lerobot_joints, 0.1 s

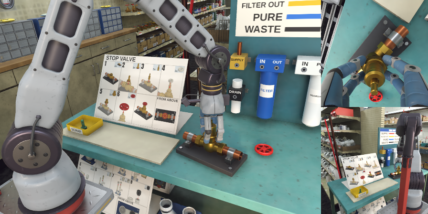R joints 43 23 113 0 44 -72, 669 -335 86, 0 0 -100, 87 49 0, 32, tips 18 -24 147, 18 24 148, -18 24 147, -18 -24 147. Torso joints 322. Camera 20 -535 514, 78 46 -43, 47 -88 -7
{"j1.pos": 43.0, "j2.pos": 22.6, "j3.pos": 113.1, "j4.pos": 0.3, "j5.pos": 44.1, "j6.pos": -72.4, "grip.pos": 26, "thumb_x.pos": 18.5, "thumb_y.pos": -23.9, "thumb_z.pos": 147.2, "index_x.pos": 18.4, "index_y.pos": 24.3, "index_z.pos": 147.5, "middle_x.pos": -18.4, "middle_y.pos": 24.1, "middle_z.pos": 147.2, "ring_x.pos": -18.4, "ring_y.pos": -24.0, "ring_z.pos": 147.2, "t1.pos": 322.1}

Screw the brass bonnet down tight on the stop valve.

{"j1.pos": 43.0, "j2.pos": 22.6, "j3.pos": 113.1, "j4.pos": 0.3, "j5.pos": 44.1, "j6.pos": -72.4, "grip.pos": 13, "thumb_x.pos": 18.5, "thumb_y.pos": -9.7, "thumb_z.pos": 141.4, "index_x.pos": 18.4, "index_y.pos": 2.3, "index_z.pos": 138.7, "middle_x.pos": -18.4, "middle_y.pos": 3.1, "middle_z.pos": 139.4, "ring_x.pos": -18.4, "ring_y.pos": -3.9, "ring_z.pos": 139.3, "t1.pos": 322.1}
